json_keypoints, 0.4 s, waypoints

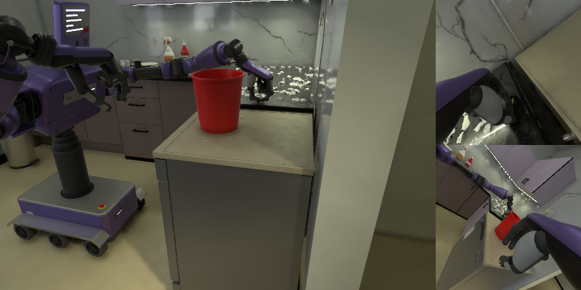R 758 -472 1076, 30 26 -92, 33 88 35, 36, tips 26 51 217, 41 113 219, 11 113 219, -17 70 115, -37 68 104. L 1160 323 864, 5 0 -100, -100 -4 -5, 0, tips 29 -72 196, 32 -92 198, 12 -76 116, -17 -71 103, -37 -71 94. Camera 1383 -1312 1347, -26 87 -42, 96 27 -2
{"right": {"points": [722.2, -502.8, 1186.0, 748.5, -496.7, 1065.7, 767.3, -447.4, 1085.5], "thumb": [25.8, 50.6, 217.3], "index": [41.3, 113.4, 219.0], "middle": [10.6, 113.0, 219.3], "ring": [-17.1, 70.5, 115.5], "little": [-37.1, 68.5, 104.5]}, "left": {"points": [1154.6, 323.3, 983.7, 1150.2, 322.9, 863.4, 1170.1, 323.6, 864.3], "thumb": [29.3, -72.0, 196.3], "index": [31.8, -92.3, 198.4], "middle": [11.8, -75.9, 115.9], "ring": [-16.9, -71.2, 103.5], "little": [-37.4, -71.0, 93.6]}}

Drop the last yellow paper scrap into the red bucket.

{"right": {"points": [722.3, -502.9, 1186.1, 748.6, -496.9, 1065.9, 767.4, -447.5, 1085.7], "thumb": [25.9, 50.6, 217.3], "index": [40.9, 113.1, 219.0], "middle": [10.6, 113.7, 219.3], "ring": [-17.6, 70.5, 114.6], "little": [-36.7, 68.4, 104.6]}, "left": {"points": [1154.4, 323.5, 990.7, 1149.7, 323.2, 870.4, 1169.6, 323.9, 871.3], "thumb": [31.3, -88.7, 188.6], "index": [34.7, -77.3, 190.2], "middle": [10.9, -77.3, 110.6], "ring": [-17.8, -74.2, 98.2], "little": [-37.7, -73.5, 88.6]}}
